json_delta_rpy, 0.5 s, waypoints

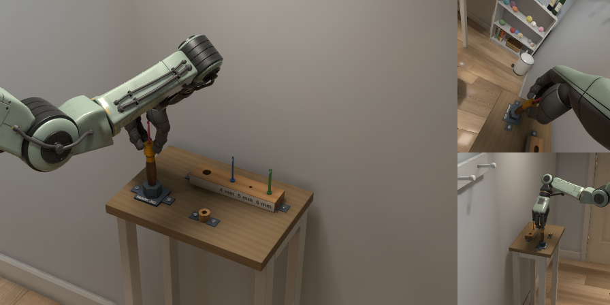R 662 -140 141, -1 -1 -100, 26 97 -1, 17, tips 19 37 148, 31 74 150, 8 73 149, -14 49 73. Camera -495 -789 1044, 76 31 -58, 38 -92 1

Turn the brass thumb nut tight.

{"arm": {"position": {"x": -1.6, "y": 0.1, "z": 0.0}, "rotation": {"roll": -0.3, "pitch": -0.2, "yaw": -43.6}, "grip": 0.02, "thumb": {"thumb_x": 2.0, "thumb_y": 15.1, "thumb_z": -4.0}, "index": {"index_x": -2.0, "index_y": -8.9, "index_z": -2.8}, "middle": {"middle_x": 0.0, "middle_y": -6.0, "middle_z": -2.0}, "ring": {"ring_x": 0.0, "ring_y": 1.8, "ring_z": -4.9}}}
